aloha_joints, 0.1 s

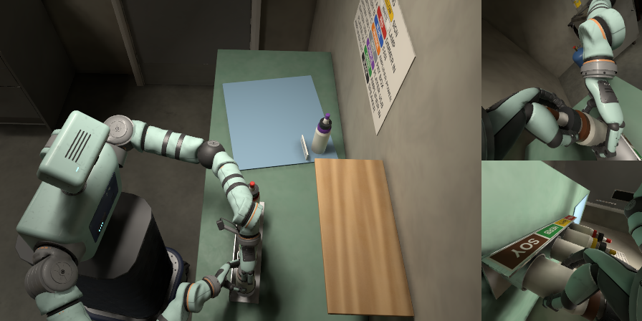R joints 54 55 -49 115 53 -40 -31, 562 -80 95, 84 10 -53, -12 99 0, 50, tips 12 7 105, 17 70 106, 3 70 105. L joints 90 23 -48 70 106 -87 12, 567 -80 180, 0 1 -100, -29 96 1, 36, tips 13 -14 104, 21 -62 105, 6 -63 105. Torso joints 203. Base. Camera 621 -439 1306, -11 54 -83, 98 20 0
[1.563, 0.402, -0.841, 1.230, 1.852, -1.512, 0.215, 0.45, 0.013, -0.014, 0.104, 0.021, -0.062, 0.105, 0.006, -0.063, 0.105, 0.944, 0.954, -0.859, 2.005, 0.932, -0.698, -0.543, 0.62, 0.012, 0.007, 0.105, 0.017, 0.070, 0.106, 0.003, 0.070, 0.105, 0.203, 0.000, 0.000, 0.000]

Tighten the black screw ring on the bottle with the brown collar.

[1.614, 0.281, -0.749, 0.905, 2.152, -1.749, -0.303, 0.27, 0.014, -0.039, 0.098, 0.019, -0.049, 0.102, 0.005, -0.050, 0.101, 0.942, 0.956, -0.858, 2.006, 0.932, -0.694, -0.545, 0.44, 0.015, 0.045, 0.095, 0.017, 0.047, 0.101, 0.004, 0.055, 0.102, 0.203, 0.000, 0.000, 0.000]
